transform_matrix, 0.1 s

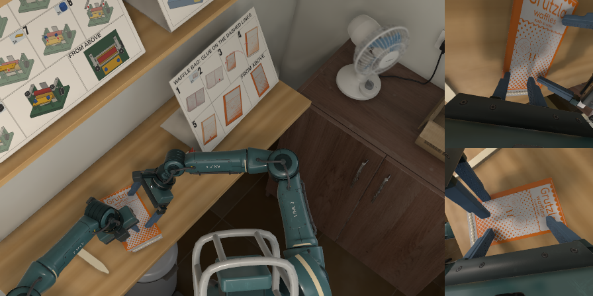R 500 40 16, -1 56 -83, 100 2 0, 109. L 438 104 23, 3 -34 -94, 5 -94 34, 36. Base. Camera -243 295 1551, 45 -32 -84, -48 -87 7
right matrix: -0.016 1.000 -0.010 0.500 0.831 0.019 0.556 0.040 0.556 0.000 -0.831 0.016; gripper: 0.109
left matrix: 0.998 0.052 0.026 0.438 0.058 -0.938 -0.341 0.104 0.007 0.342 -0.940 0.023; gripper: 0.036
base: 0.000 0.000 0.000

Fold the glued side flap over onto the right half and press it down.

right matrix: -0.007 1.000 -0.012 0.499 0.838 0.012 0.546 0.040 0.546 -0.006 -0.838 0.004; gripper: 0.110
left matrix: 0.998 0.051 0.027 0.460 0.057 -0.938 -0.342 0.105 0.008 0.343 -0.939 0.022
